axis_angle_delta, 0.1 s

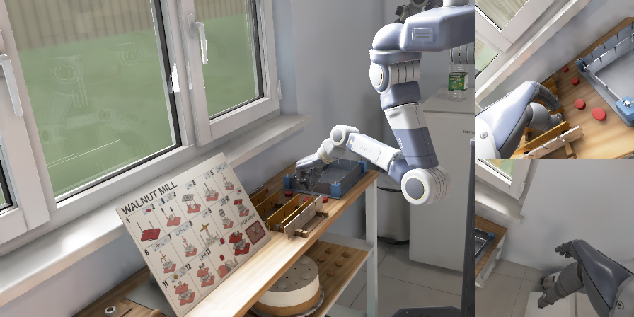R 459 -374 422, 0 0 -100, 100 0 0, 96, tips 15 -12 123, 21 106 124, 4 106 125, -13 107 122, -28 104 102. L 387 228 85, 14 3 -99, -96 -25 -14, 7, tips 15 -36 125, 23 -58 125, 6 -58 125, -10 -40 66, -21 -39 60. Base. Camera -590 1290 706, 74 -59 -33, -65 -75 -10

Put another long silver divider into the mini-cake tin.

right position: 0.0 0.0 0.0; rotation: -0.76 -0.65 0.04 0.1
left position: -3.2 4.3 -0.1; rotation: 0.51 -0.86 0.00 0.7; gripper: 0.7; thumb: 0.0 0.0 0.0; index: 0.0 0.0 0.0; middle: 0.0 0.0 0.0; ring: 0.0 0.0 0.0; little: 0.0 0.0 -0.1
base: 0.0 0.0 0.0
